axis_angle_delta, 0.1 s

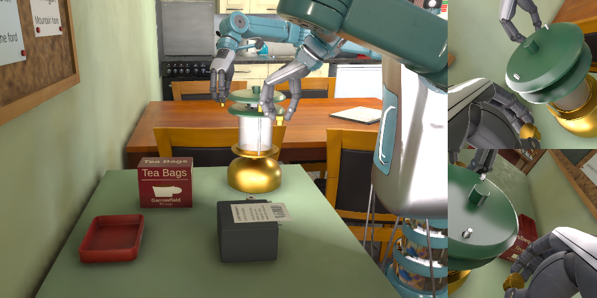R 575 -79 235, 1 0 -100, 21 98 0, 18, tips 15 29 124, 24 61 125, 6 61 125. L 392 77 230, 0 0 -100, -99 15 0, 17, tips 15 -30 124, 24 -62 125, 6 -62 125. Base. Camera 312 959 441, 23 -92 -32, -97 -24 0

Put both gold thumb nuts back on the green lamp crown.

right position: -1.4 -0.1 5.5; rotation: -0.05 0.19 -0.98 2.5; gripper: 0.3; thumb: 0.1 1.2 -0.3; index: -0.1 -0.6 -0.2; middle: 0.0 -0.5 -0.2
left position: 0.7 -0.6 5.5; rotation: 0.00 0.00 -1.00 10.0; gripper: 0.2; thumb: 0.1 -1.4 -0.4; index: -0.1 0.6 -0.2; middle: 0.0 0.7 -0.3
base: 0.0 0.0 0.0
